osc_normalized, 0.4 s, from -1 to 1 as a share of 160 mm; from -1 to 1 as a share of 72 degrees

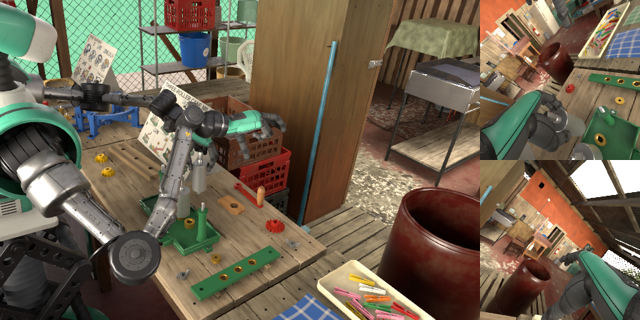R 554 -333 383, 61 -19 -77, 74 -21 64, 96, tips 15 -12 123, 24 105 124, 6 106 125, -10 40 66, -21 39 60. L 478 -145 232, 0 -1 -100, -87 50 0, 35, tips 16 -24 124, 25 -75 125, 6 -74 125, -10 -43 56, -22 -42 51. Base. Camera -82 -997 840, 56 66 -49, 79 -61 8

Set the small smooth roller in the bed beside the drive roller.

[0.000, 0.000, 0.000, 0.000, 0.000, 0.000, -1.00, 0.000, 0.000, 0.000, 0.000, 0.000, 0.000, 0.000, 0.000, 0.000, 0.000, 0.000, 0.000, 0.000, 0.000, 0.000, -0.062, -0.069, -0.299, 0.000, 0.000, 0.000, 0.57, 0.000, 0.000, 0.000, 0.000, 0.000, 0.000, 0.000, 0.000, 0.000, 0.000, 0.000, 0.000, 0.000, 0.000, 0.000, 0.000, 0.000, 0.000]
